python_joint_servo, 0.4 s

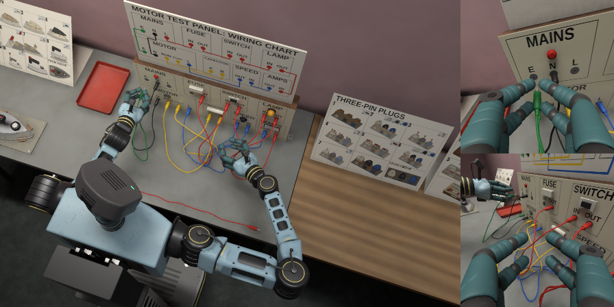R joints 64 98 -81 129 164 -22 2, 449 -207 210, 55 78 -29, 82 -58 -1, 22, tips 18 -19 131, 19 19 131, -19 19 131, -19 -20 131. L joints 5 10 -23 131 -24 -67 107, 545 157 198, 96 7 -29, 1 -98 -20, 3, tips 19 9 131, 19 -10 131, -19 -12 132, -19 12 132. Torso joints 662. Base. Camera -172 -384 1682, 38 10 -92, 32 -95 2
right.servo_j([1.115, 1.704, -1.412, 2.247, 2.867, -0.377, 0.029])
right.gripper.move(0.022)
right.move_thumb(0.018, -0.019, 0.131)
right.move_index(0.019, 0.019, 0.131)
right.move_middle(-0.019, 0.019, 0.131)
right.move_ring(-0.019, -0.020, 0.131)
left.servo_j([0.089, 0.166, -0.407, 2.290, -0.415, -1.166, 1.863])
left.gripper.move(0.003)
left.move_thumb(0.019, 0.009, 0.131)
left.move_index(0.019, -0.010, 0.131)
left.move_middle(-0.019, -0.012, 0.132)
left.move_ring(-0.019, 0.012, 0.132)
torso.move(0.662)
base.move(0.000, 0.000, 0.000)

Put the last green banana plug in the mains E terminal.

right.servo_j([1.115, 1.704, -1.413, 2.247, 2.868, -0.377, 0.027])
right.move_thumb(0.019, -0.020, 0.131)
right.move_index(0.019, 0.020, 0.131)
right.move_middle(-0.019, 0.020, 0.131)
left.servo_j([0.106, 0.172, -0.381, 2.243, -0.398, -1.137, 1.860])
left.move_middle(-0.019, 0.008, 0.123)
left.move_ring(-0.019, -0.008, 0.123)
